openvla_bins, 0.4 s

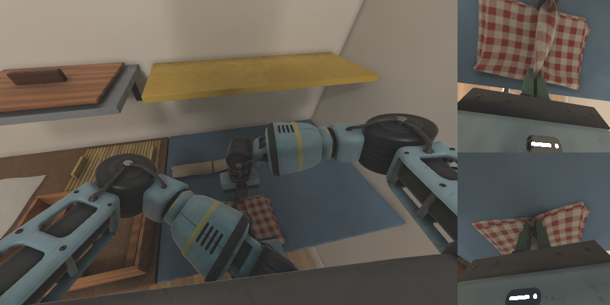R 34 160 557, 2 76 65, 98 -13 13, 13. L 57 257 462, -7 26 96, 99 -11 10, 4. Base. Head -6 47. Camera 549, 0 -68 -73

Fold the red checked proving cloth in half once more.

128 113 112 128 128 128 15 128 113 112 128 128 128 0 128 128 128 128 128
